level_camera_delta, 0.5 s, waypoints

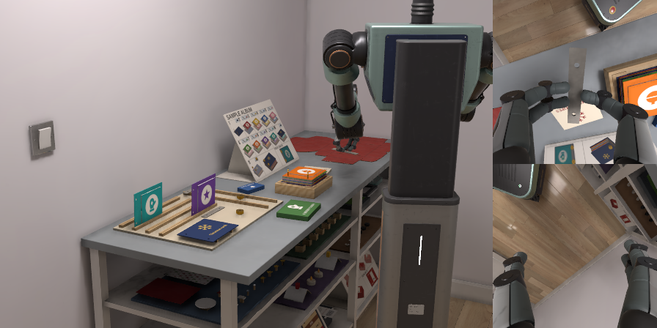R 730 624 2481, 3 100 0, -32 1 95, 126, tips 0 -82 142, 12 80 144, -12 79 144. L 389 617 2440, 0 100 0, -74 0 -67, 14, tips 0 16 129, 12 -15 131, -12 -15 131. Base. Camera 741, 0 26 96, 100 0 0

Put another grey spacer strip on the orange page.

R500500501t500501501i500500500m500500500 L500501501500500500486t500496498i500504498m500503499 B490497526
